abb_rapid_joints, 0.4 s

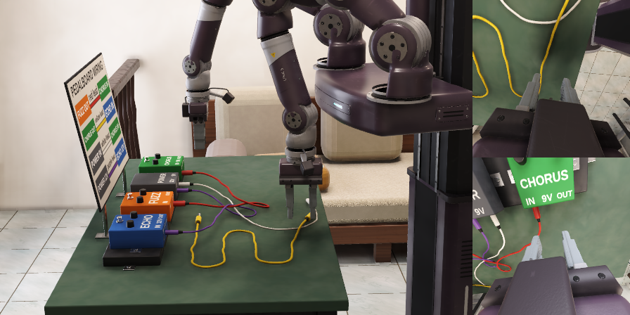R joints 40 54 14 91 0 20 -28, 381 -461 122, 1 0 -100, -21 -98 0, 40. L joints -39 43 39 115 0 -18 -68, 230 49 79, -1 0 -100, -95 30 1, 39. Torso joints 847. Base. Camera 686 1648 703, -18 -94 -28, -98 20 -3
T_ROB_R: MoveAbsJ [40.3,54.4,14.2,90.8,0.3,20.0,-28.4], vmax, fine, tool0;
T_ROB_R: g_MoveTo 39.6;
T_ROB_L: MoveAbsJ [-39.4,43.4,39.4,115.4,-0.3,-17.9,-67.6], vmax, fine, tool0;
T_ROB_L: g_MoveTo 39.1;
Set_torso [846.9];
Set_base [0.0,0.0,0.0];

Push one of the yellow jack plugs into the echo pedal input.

T_ROB_R: MoveAbsJ [41.0,54.4,14.2,90.8,1.2,20.0,-29.9], vmax, fine, tool0;
T_ROB_L: MoveAbsJ [-40.8,43.2,39.3,115.6,0.7,-17.9,-67.2], vmax, fine, tool0;
Set_base [-10.9,-16.4,-2.6];
